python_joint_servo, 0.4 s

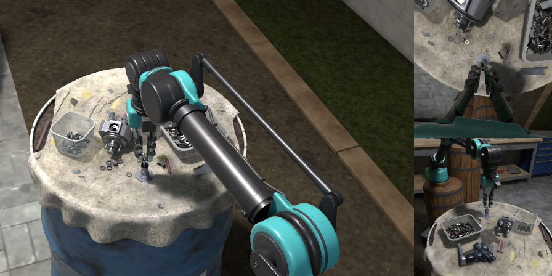R joints -53 51 90 0 90 -162, 717 635 83, 0 0 -100, 57 -82 0, 10. Camera -99 260 1009, 70 19 -69, 36 -93 11
arm.servo_j([-0.926, 0.895, 1.567, -0.001, 1.569, -2.826])
arm.gripper.move(0.010)

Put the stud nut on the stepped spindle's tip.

arm.servo_j([-0.926, 0.900, 1.574, -0.001, 1.569, -2.826])
arm.gripper.move(0.009)
